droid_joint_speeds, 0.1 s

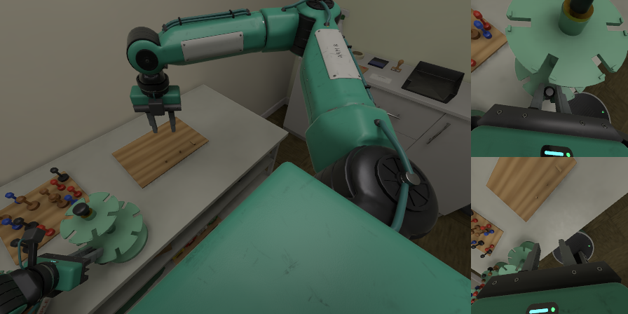R joints 106 50 -101 113 98 -81 96, 545 -208 306, 7 8 -99, -55 -83 -11, 39. L joints 83 53 -113 130 -137 43 -137, 468 122 122, 35 -45 -82, -79 -62 0, 22. Torso joints 697. Base. Camera 108 -55 682, 44 -45 -78, -71 -70 0

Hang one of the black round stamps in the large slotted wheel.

[0.00, 0.00, 0.00, 0.00, 0.00, 0.00, 0.00, 0.65, 0.15, -0.02, -0.11, -0.17, 0.38, -0.23, -0.44, 0.84, -0.001, 0.000, 0.000, 0.00]
